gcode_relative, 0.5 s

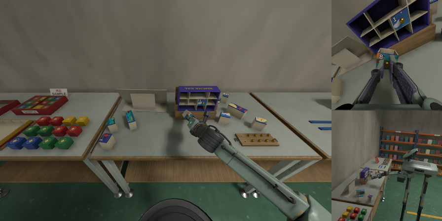R 727 -36 119, 87 24 -43, 1 -88 -47, 11. Base. Head 11 39. Camera 240 17 559, 76 15 -63, 20 -98 0

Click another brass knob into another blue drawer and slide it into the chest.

G91 G1 X32.9 Y-74.4 Z-16.0 A-29.1 B-24.6 C10.9 S0.1
